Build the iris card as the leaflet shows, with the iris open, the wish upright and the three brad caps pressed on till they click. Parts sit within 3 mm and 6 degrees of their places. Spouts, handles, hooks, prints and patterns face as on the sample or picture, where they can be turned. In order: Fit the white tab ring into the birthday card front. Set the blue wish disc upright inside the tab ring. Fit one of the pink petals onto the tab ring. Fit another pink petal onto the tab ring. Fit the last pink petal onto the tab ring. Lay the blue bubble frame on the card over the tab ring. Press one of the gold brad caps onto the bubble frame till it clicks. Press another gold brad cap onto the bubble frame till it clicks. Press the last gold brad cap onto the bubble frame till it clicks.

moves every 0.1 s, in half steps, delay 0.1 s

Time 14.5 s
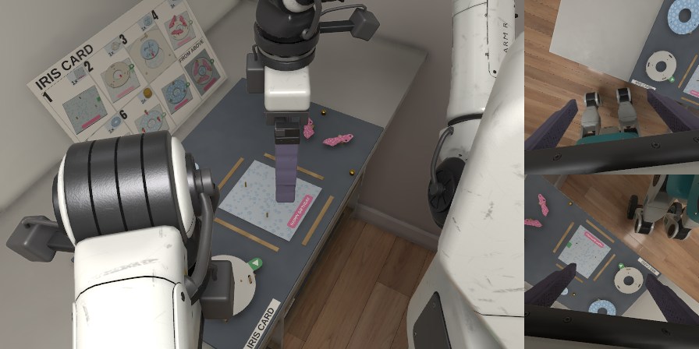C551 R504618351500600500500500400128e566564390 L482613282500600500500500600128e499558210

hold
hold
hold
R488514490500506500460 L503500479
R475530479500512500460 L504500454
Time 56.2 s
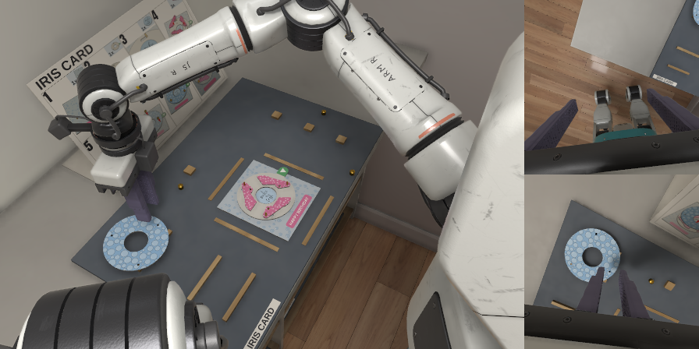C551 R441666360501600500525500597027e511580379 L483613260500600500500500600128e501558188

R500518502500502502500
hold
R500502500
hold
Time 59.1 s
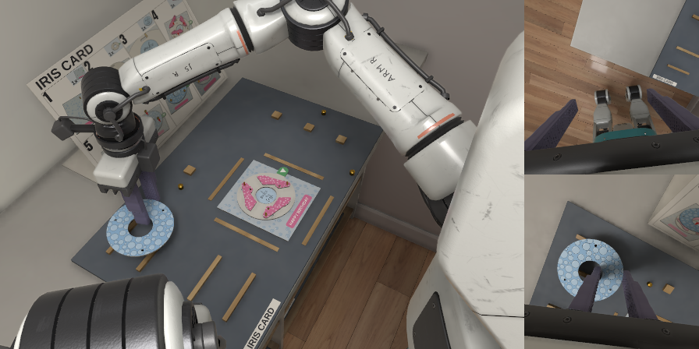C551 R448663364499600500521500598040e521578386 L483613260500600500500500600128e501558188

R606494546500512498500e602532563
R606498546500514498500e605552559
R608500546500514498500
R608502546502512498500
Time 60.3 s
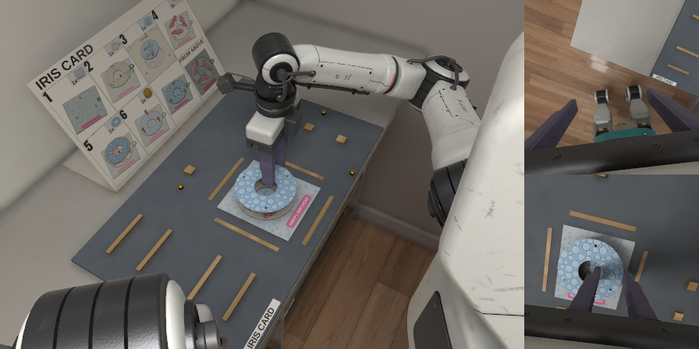C551 R501671386500600500541500591040e571626399 L484613260500600500500500600128e501558188

hold
hold
R500504500
R500508498
R500510498
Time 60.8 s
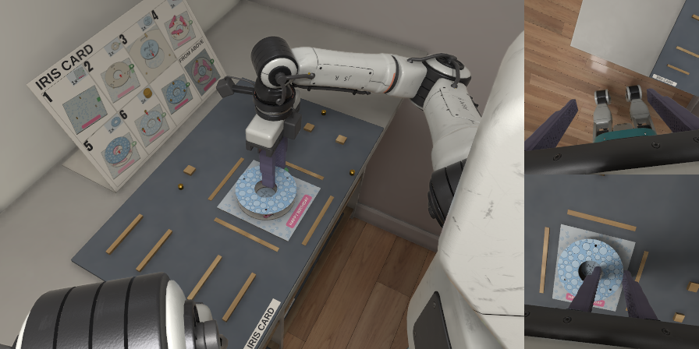C551 R501672386500600500542500591040e571625399 L484613260500600500500500600128e501558188

R500512500
R500514500
R500514500
hold
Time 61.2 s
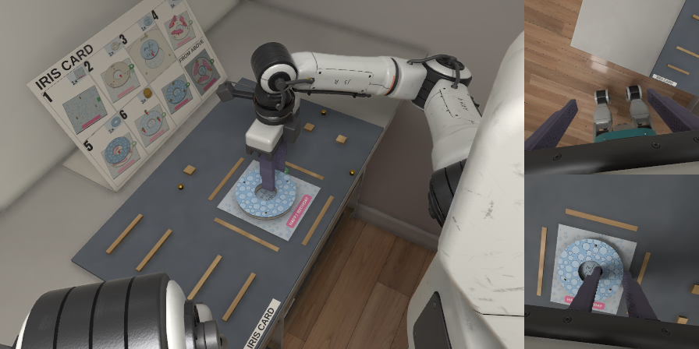C551 R501674386500600500542500591040e572626399 L484613260500600500500500600128e501558188

R500502500
hold
hold
hold
R500500500500500500505
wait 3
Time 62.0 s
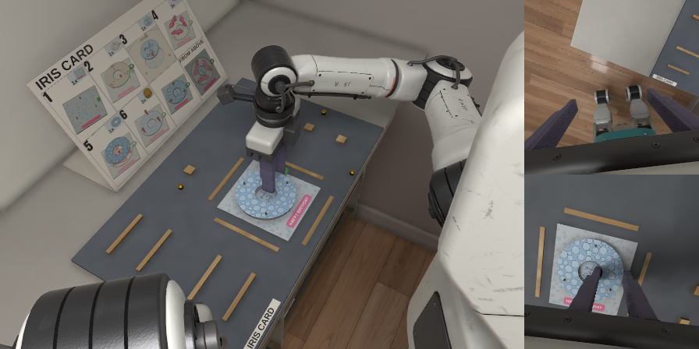C551 R501675386500600500542500591041e572626399 L484613260500600500500500600128e501558188

hold
hold
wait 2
R500484500
R501466504
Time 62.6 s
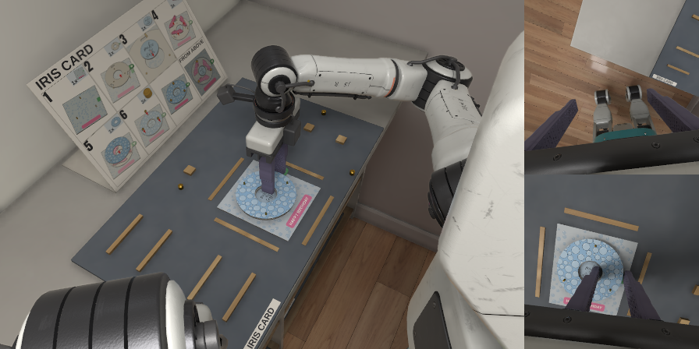C551 R501673386500600500542500591045e572626399 L483613260500600500500500600128e501558188

R510450518e501486504
R522444536e511486502
R536456560e526496496
R544476580e537506492
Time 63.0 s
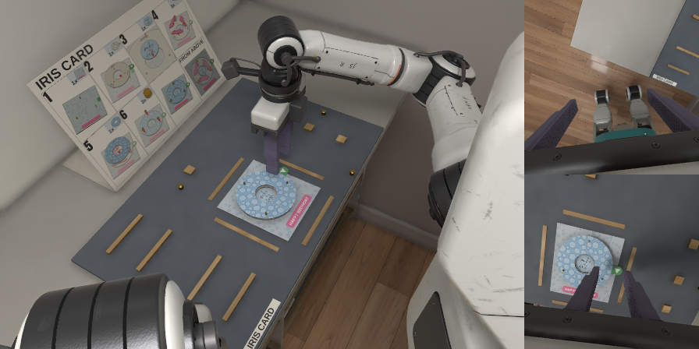C551 R505663394500600500542500591045e574624399 L483613260500600500500500600128e501558188

R550492589e539508489
R551498591e539502489
R553500591e535498490
R553502591e529498492
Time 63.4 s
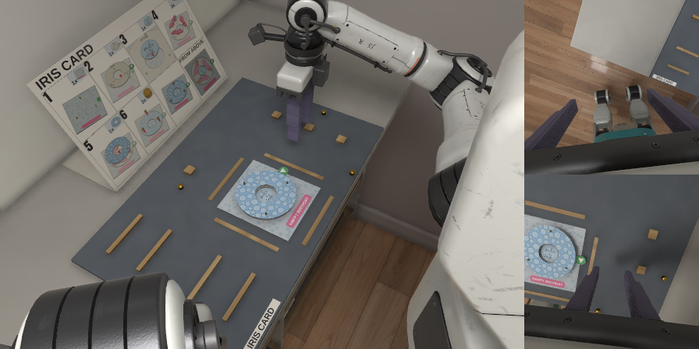C551 R517661413500600499542501591045e583625397 L484613260500600500500500600128e501558188

R551504591e523500493
R549508590
R544522576
R534534560
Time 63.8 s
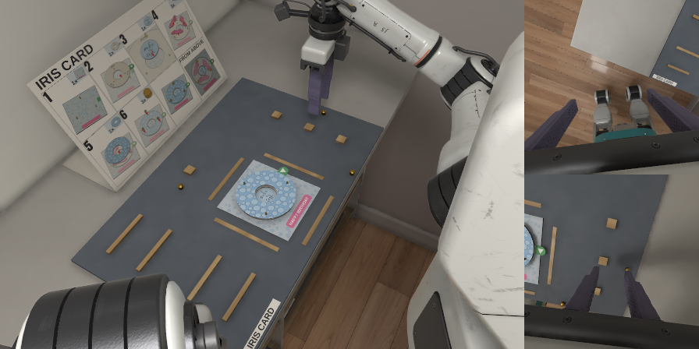C551 R527664431500600498542501591045e586625396 L483613260500600500500500600128e501558188

R518536535
R505530511
R500516502
hold
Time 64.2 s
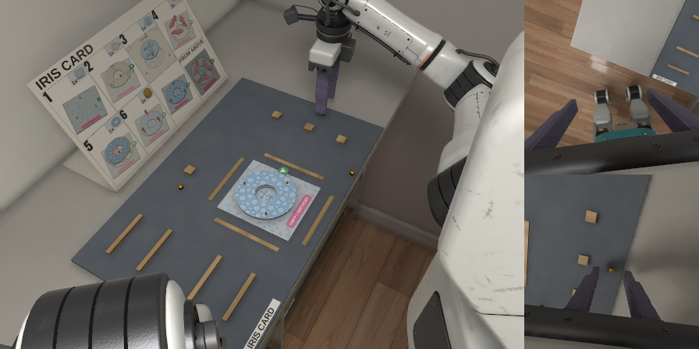C551 R530670436500600499542501591045e587626395 L483613260500600500500500600128e501558188

R500500500
hold
R500502500500500500476
R500506500
R500512500
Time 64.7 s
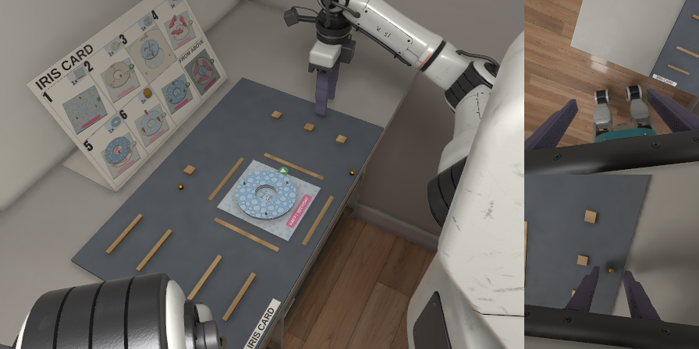C551 R530671436500600500542500591033e588626395 L483613260500600500500500600128e501558188

R500514500
R498514498
R498514498
R500514500
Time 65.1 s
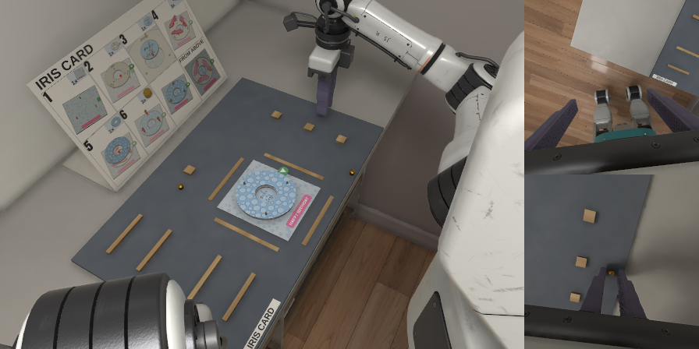C551 R529673436500600500542500591021e588627394 L483613260500600500500500600128e501558188

R502514500
R500512500
R500508500
hold
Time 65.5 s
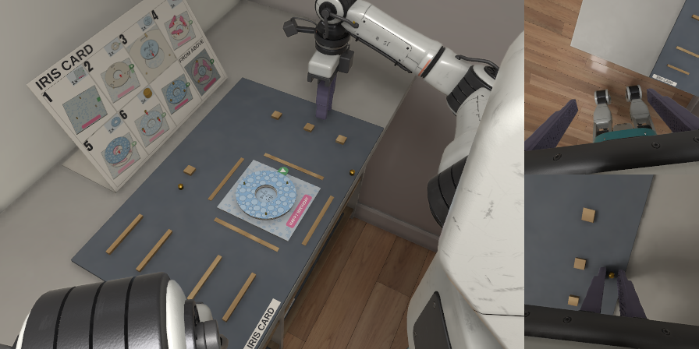C551 R529676436500600500542500591021e588627394 L483613260500600500500500600128e501558188

R500500500
hold
R500500500502500500479
R500500500
hold
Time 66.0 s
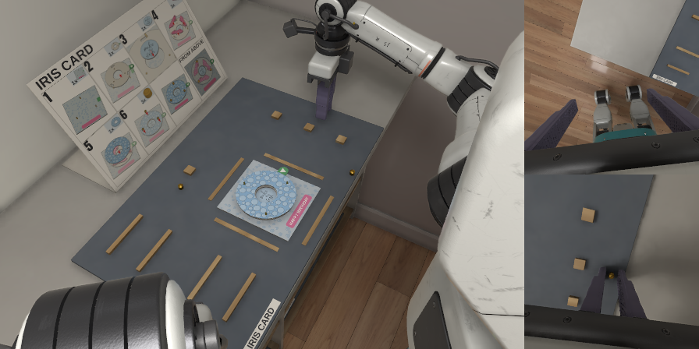C551 R530676436500600500542499591021e589628394 L484613260500600500500500600128e501558188

hold
hold
hold
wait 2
R500484500
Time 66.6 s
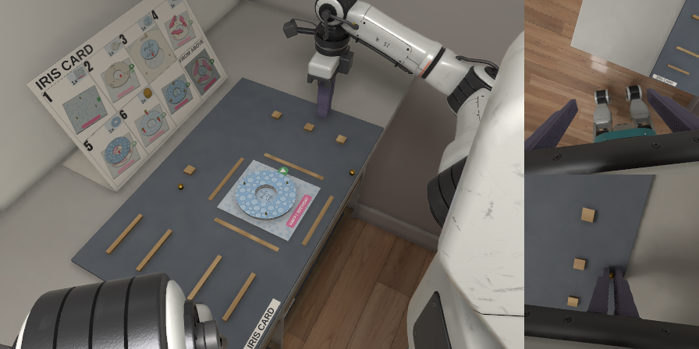C551 R530676436500600500542499591009e589628394 L484613260500600500500500600128e501558188

R500466498
R492446483
R486438464
R474450436
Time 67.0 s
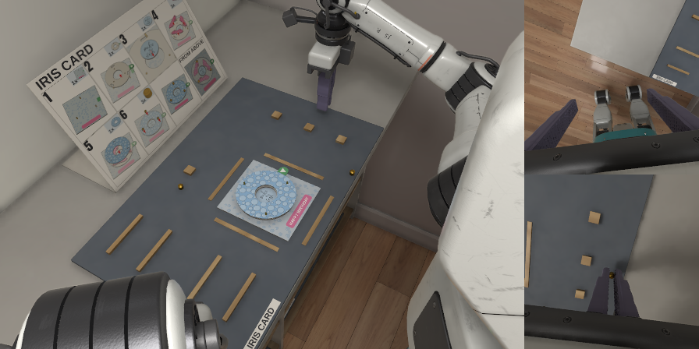C551 R527664430500600501542499591009e587626395 L484613260500600500500500600128e501558188

R465472416e497494503
R460490404e497494503
R460498402e493498504
R458500403496500501500e485496507
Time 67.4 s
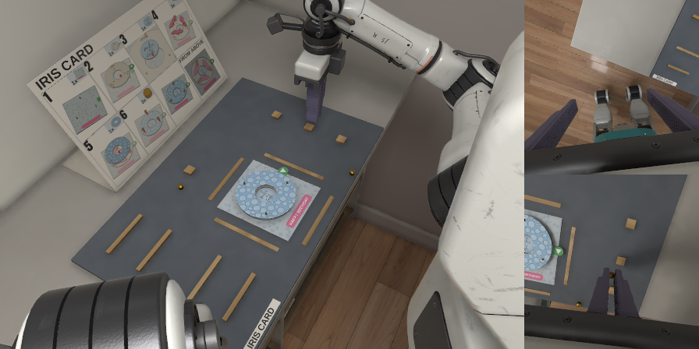C551 R519661410500600502541498591009e586625396 L484613260500600500500500600128e501558188

R458502401e480488511
R460506400
R460512404
R466528419
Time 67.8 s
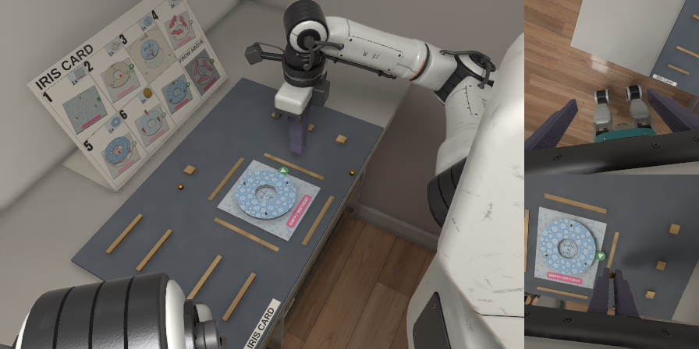C551 R510663389500600501541499591009e580622398 L484613260500600500500500600128e501558188

R474542440
R485540469
R495530489
R500516498
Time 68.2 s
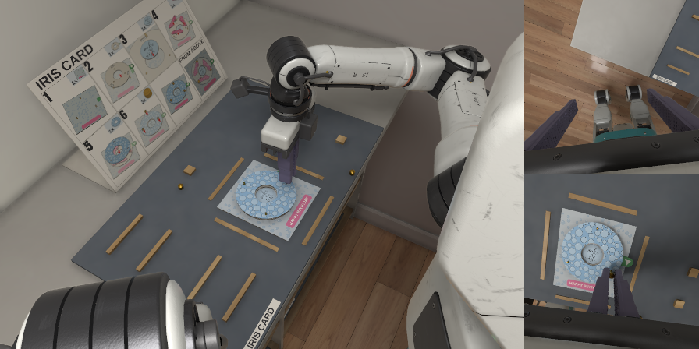C551 R507670383500600500541500591009e578621399 L483613260500600500500500600128e501558188

hold
hold
R500502502
R500506502
R500508500
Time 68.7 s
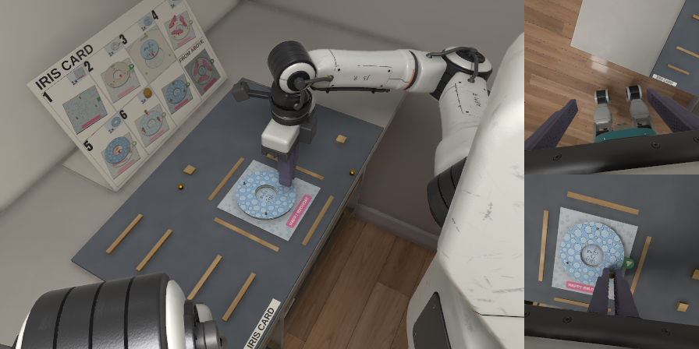C551 R507671384500600500542500591009e579621399 L484613260500600500500500600128e501559188

R500508500
R500512500
R500516500
R500516500e505512497
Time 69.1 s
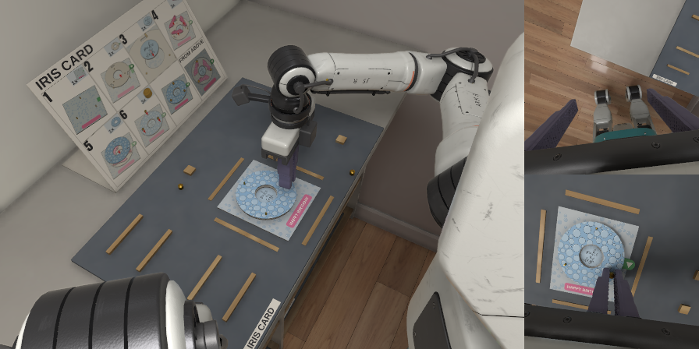C551 R507673384500600500542500591009e579622399 L484613260500600500500500600128e501558188

R500520500e503516495
hold
hold
hold
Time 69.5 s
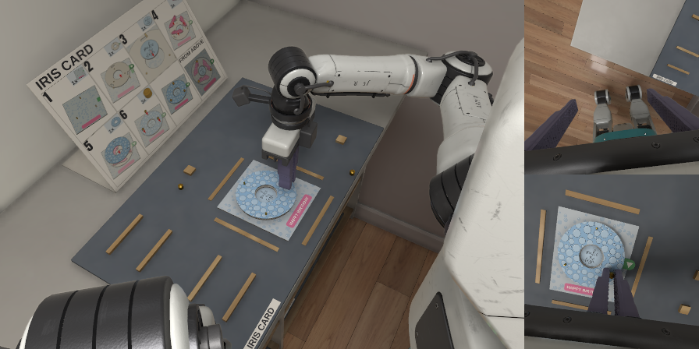C551 R507673383500600501542499591009e579623398 L484613260500600500500500600128e501558188

hold
R500512500498500500512
R500502500
hold
R500500500
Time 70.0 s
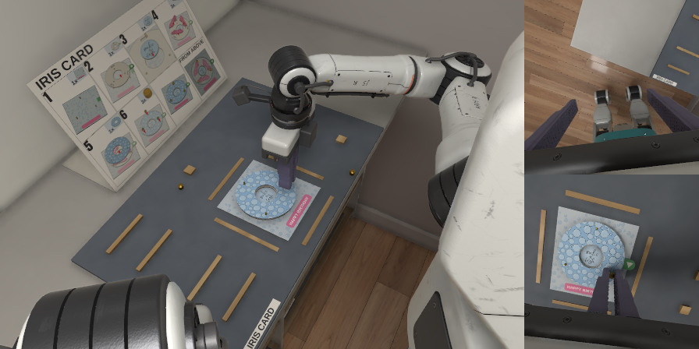C551 R507673383500600500542500591021e579624398 L483613260500600500500500600128e501558188

hold
hold
hold
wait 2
R500482500
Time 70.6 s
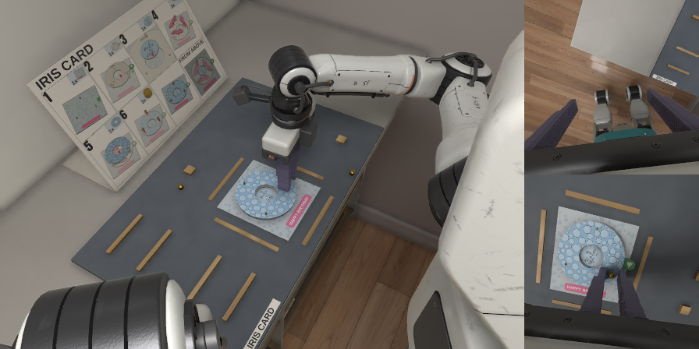C551 R507673383500600500542500591021e579624398 L484613260500600500500500600128e501558188

R507462503
R539456510500494500500
R576464518500488498500e552530476
R601480523500484498500e584522463
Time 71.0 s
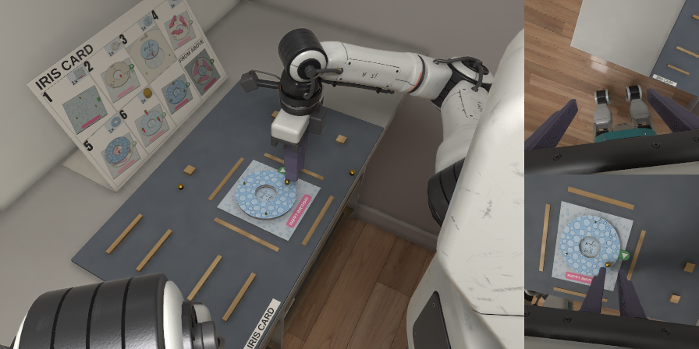C551 R518664386499600500536501593021e584627396 L484613260500600500500500600128e501558188

R610494525502484498500e606506452
R608508525502486500500e607506437
R593518524500488498500e591512437
R556526514500492498500e554510455
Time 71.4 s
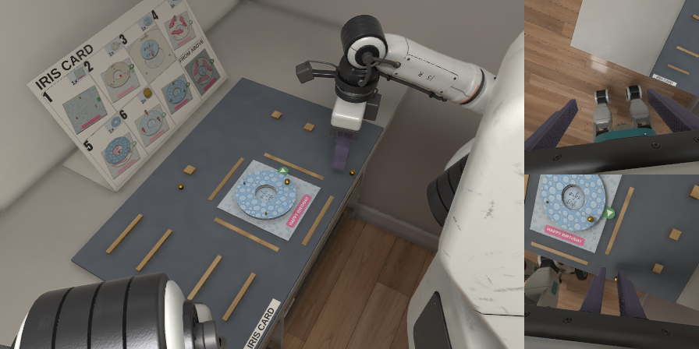C551 R538666391499600500527501596021e606630383 L484613260500600500500500600128e501558188

R519528504
R502518502
R500508500
hold
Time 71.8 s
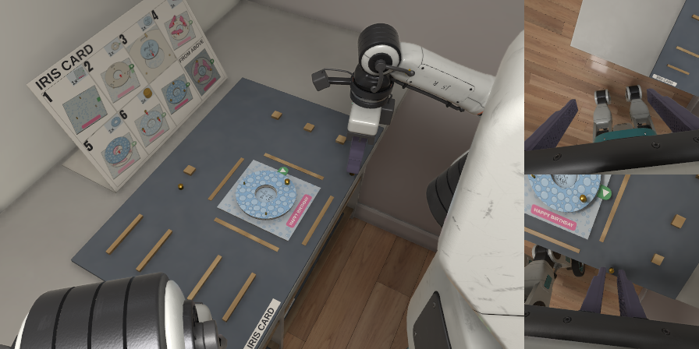C551 R540670391500600500526500597021e609631380 L483613260500600500500500600128e501558188

R500500500
R500502500
R500516500
R500530500
R500528500
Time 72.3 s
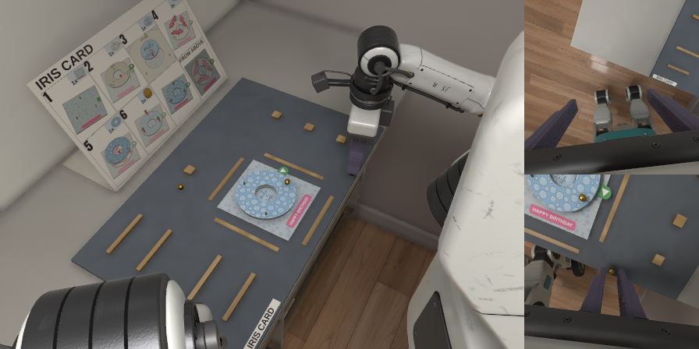C551 R541673391500600500526500597021e610632379 L484613260500600500500500600128e501558188

R500520500
R500512500
hold
hold
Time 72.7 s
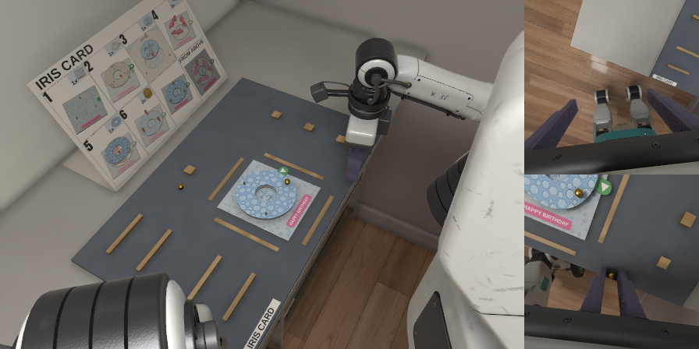C551 R541676391500600500526500597021e611632378 L484613260500600500500500600128e501558188

hold
R500498500500500500479
hold
hold
hold
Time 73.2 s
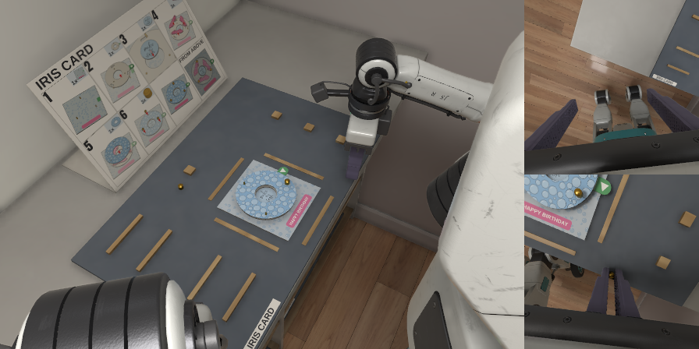C551 R541676391500600500526500597010e611632378 L484613260500600500500500600128e501558188

hold
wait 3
R500482500
R495462497
R479446486
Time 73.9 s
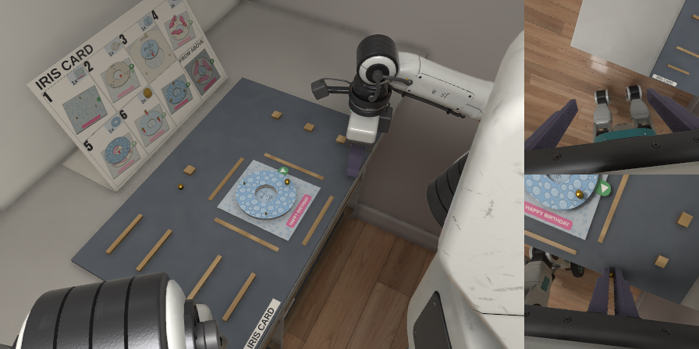C551 R540672391500600500526500597009e609632379 L484613260500600500500500600128e501558188

R458440475e450470552
R434454459e432458562
R415476447e409470563
R405492443e398476557
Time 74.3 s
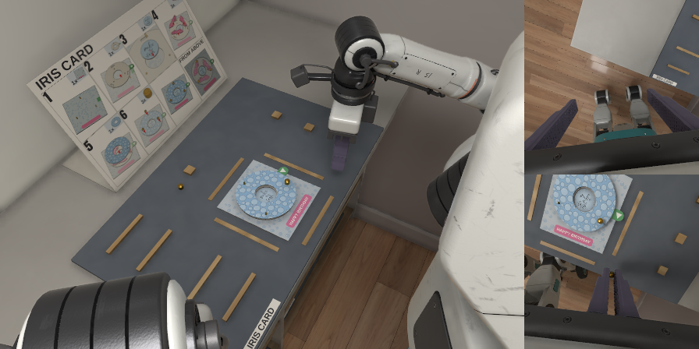C551 R527662383501600500526499597009e594625392 L484613260500600500500500600128e501558188

R405498441e394472548
R405502441e392464538
R405508443e398454529
R417524451e411454516
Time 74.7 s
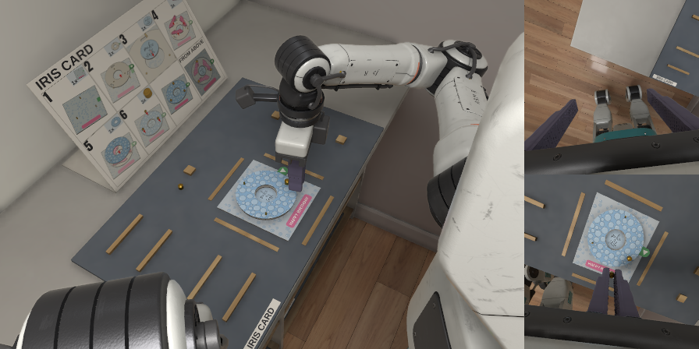C551 R506662370501600501526499597009e570616401 L483613260500600500500500600128e501558188

R434538461e436462508
R462538478
R486532493
R498520500
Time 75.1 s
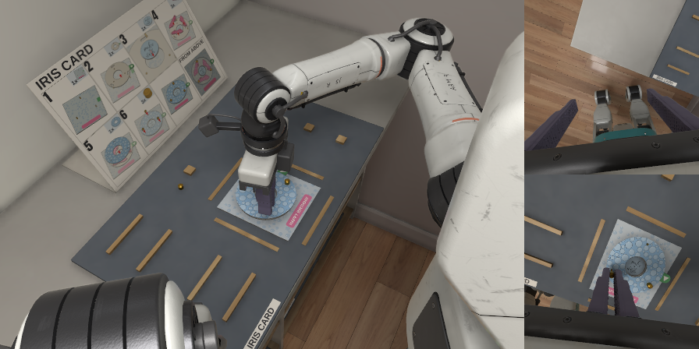C551 R497670365500600500526500597009e561610402 L483613260500600500500500600128e501558188

hold
hold
hold
R498502500
R498504500
